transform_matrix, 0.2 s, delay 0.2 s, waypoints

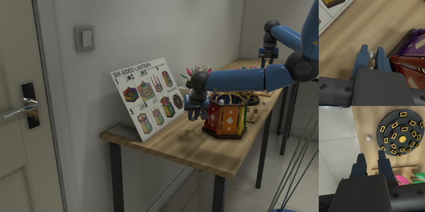R 339 -371 191, 0 1 -100, 100 8 0, 24. L 531 129 70, 31 -48 -82, -84 -54 0, 17. Base. Camera 126 1092 489, 48 -81 -34, -86 -51 0
right matrix: -0.078 0.997 -0.002 0.339 0.997 0.078 0.006 -0.371 0.006 -0.002 -1.000 0.191; gripper: 0.024
left matrix: 0.442 -0.840 0.314 0.531 -0.690 -0.542 -0.479 0.129 0.573 -0.005 -0.820 0.070; gripper: 0.017
base: 0.000 0.000 0.000

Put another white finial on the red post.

right matrix: -0.080 0.997 0.006 0.339 0.997 0.080 0.002 -0.371 0.002 0.006 -1.000 0.191
left matrix: 0.483 -0.806 0.342 0.524 -0.662 -0.592 -0.459 0.124 0.573 -0.005 -0.820 0.160; gripper: 0.000
